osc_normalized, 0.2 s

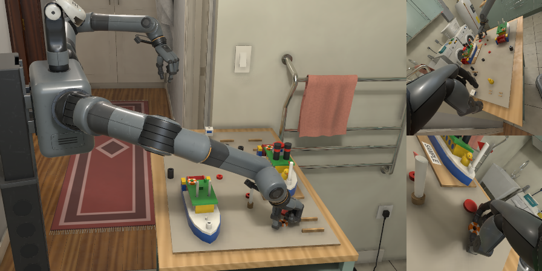R 646 -473 877, 1 0 -100, 95 30 1, 13, tips 18 25 107, 26 66 109, 6 44 70, -13 40 62. L 499 296 1131, -2 0 -100, -50 87 1, 19, tips 16 -22 124, 26 -71 125, 6 -44 75, -13 -40 66. Base. Camera -42 -1426 1711, 35 84 -42, 93 -37 4

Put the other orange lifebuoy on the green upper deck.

[-0.001, 0.001, 0.003, 0.000, 0.000, 0.000, 1.00, 0.000, 0.000, 0.000, 0.000, 0.000, 0.000, 0.000, 0.000, -0.012, 0.000, 0.000, -0.012, 0.000, 0.000, 0.000, 0.000, 0.000, 0.000, 0.59, 0.000, 0.000, 0.000, 0.000, 0.000, 0.000, 0.000, 0.000, 0.000, 0.000, 0.000, 0.000, 0.000, 0.000, 0.000]
